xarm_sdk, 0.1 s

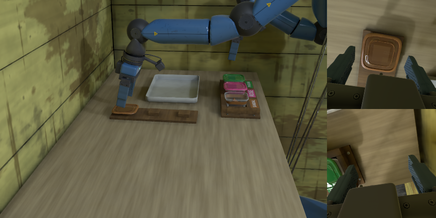R 354 -264 106, 17 -3 -99, -9 -100 1, 94. L 714 162 61, 24 -1 -97, -3 -100 0, 93. Base. Camera 444 1363 520, 11 -92 -38, -99 -12 -1
right.set_servo_cartesian([353.6, -263.6, 106.2, 179.3, -9.9, -5.0])
right.set_gripper_position(850)
left.set_servo_cartesian([714.0, 161.5, 61.1, -179.9, -13.8, -1.7])
left.set_gripper_position(836)
base.move(0.0, 0.0, 0.0)

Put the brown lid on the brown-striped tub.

right.set_servo_cartesian([353.4, -263.5, 106.4, 179.3, -9.9, -5.0])
left.set_servo_cartesian([713.0, 160.6, 60.8, -179.9, -13.9, -1.9])
base.move(0.1, -0.1, 0.0)
